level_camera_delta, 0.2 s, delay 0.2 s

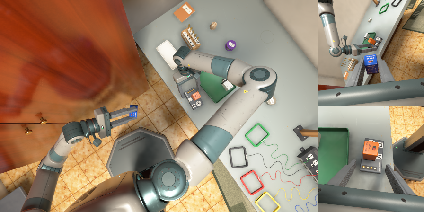R 166 1059 167, 25 85 -47, -88 0 -48, 88. L -120 878 40, 84 45 31, -7 66 -75, 34. Camera 1091, -1 100 8, 100 1 0

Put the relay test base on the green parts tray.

R501512497501500500500 L500500500500500500490
